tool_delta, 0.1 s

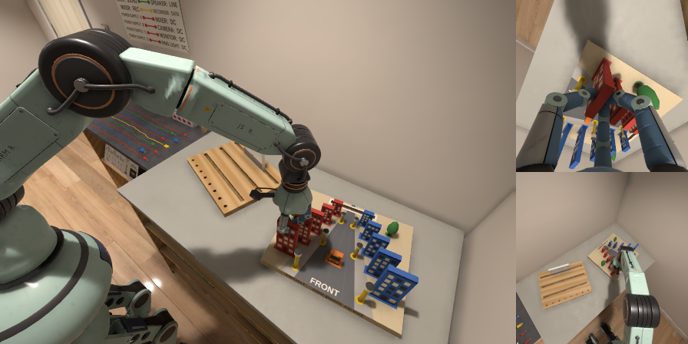R 71 531 374, -1 100 -1, 51 1 86, 8, tips 0 -18 146, 6 7 143, -6 7 142. Base. Camera 683, -2 67 74, 100 3 0

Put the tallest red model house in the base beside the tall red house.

R500500500500500500492t500499500i499500500m501500500 B500500500
